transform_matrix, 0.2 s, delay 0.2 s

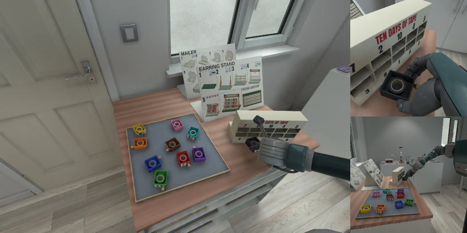R 360 -512 893, 50 -5 -87, -10 -99 0, 43, tips 15 18 124, 23 76 125, 6 77 125, -10 43 56, -22 42 51. Base. Head -23 42. Camera 128 -38 1429, 68 -28 -67, -39 -92 0
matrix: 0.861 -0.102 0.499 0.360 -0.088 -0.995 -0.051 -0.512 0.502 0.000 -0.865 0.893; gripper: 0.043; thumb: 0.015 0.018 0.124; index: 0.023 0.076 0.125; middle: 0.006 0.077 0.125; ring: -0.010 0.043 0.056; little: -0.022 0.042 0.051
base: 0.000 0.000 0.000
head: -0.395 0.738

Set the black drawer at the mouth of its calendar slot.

matrix: 0.824 -0.289 0.487 0.312 -0.249 -0.957 -0.146 -0.603 0.508 -0.001 -0.861 0.892; gripper: 0.028; thumb: 0.016 0.039 0.120; index: 0.022 0.065 0.123; middle: 0.006 0.066 0.122; ring: -0.011 0.042 0.056; little: -0.021 0.042 0.051
